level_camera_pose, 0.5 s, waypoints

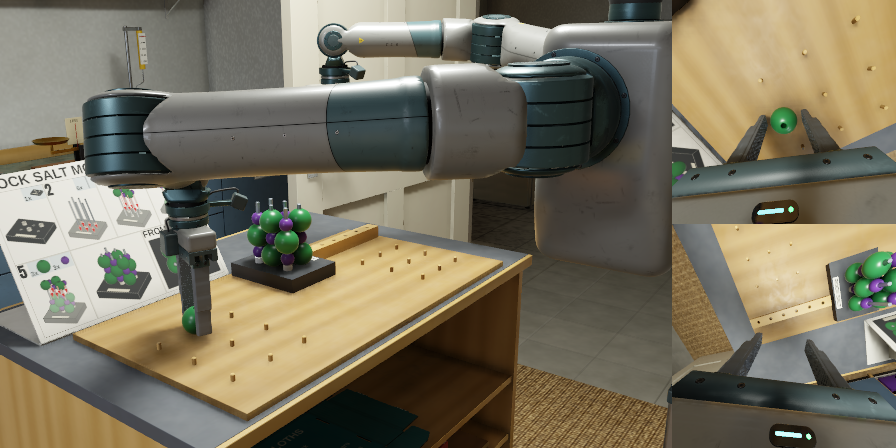R -4 287 1544, 0 100 0, -90 0 -44, 80. L -241 466 1068, 0 100 0, 49 0 -87, 64. Base. Camera 502, -1 27 96, 100 2 0
R499572636500600500410500456080 L440616517500600500549500413064 B500500500

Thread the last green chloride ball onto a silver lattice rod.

L440617517500600500548500413037
